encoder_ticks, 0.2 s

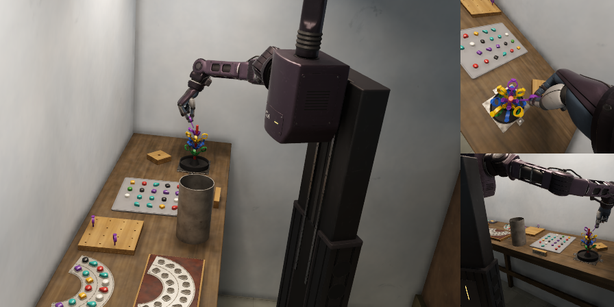R joints -49 62 52 62 98 -75 -48, 183 -613 1036, -26 20 -94, 96 -1 -26, 0, tips 13 36 105, 14 45 106, 6 37 57, -8 35 51, -18 34 47. Torso joints 862. Base. Camera 683 1199 1740, -32 -86 -41, -95 31 10
1493,2752,2641,2748,3157,1198,1497,0,13,36,105,14,45,106,6,37,57,-8,35,51,-18,34,47,862,0,0,2048

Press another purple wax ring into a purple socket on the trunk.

1493,2741,2637,2760,3153,1206,1499,0,14,43,103,15,39,104,6,37,58,-9,35,52,-18,34,47,862,0,0,2048
